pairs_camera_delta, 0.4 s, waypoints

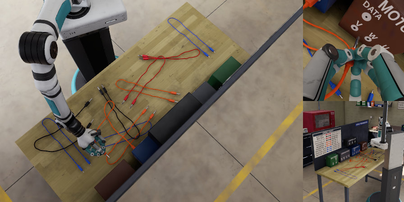R -250 255 1207, 58 68 44, -77 64 3, 5, tips 0 -8 143, 8 -2 144, 5 8 144, -4 14 145, -12 -9 146. Base. Camera 1351, 4 -31 -95

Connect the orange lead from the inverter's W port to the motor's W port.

position x=-10 y=+63 z=+33 rotation rx=-0.9 ry=+2.4 rz=+5.9 grip=+6 thumb thumb_x=+0 thumb_y=+16 thumb_z=-12 index index_x=-25 index_y=+8 index_z=-21 middle middle_x=-14 middle_y=-21 middle_z=-20 ring ring_x=+14 ring_y=-27 ring_z=-22 little little_x=+27 little_y=+16 little_z=-23 | base forward=+0 left=+0 turn_left=+0.0
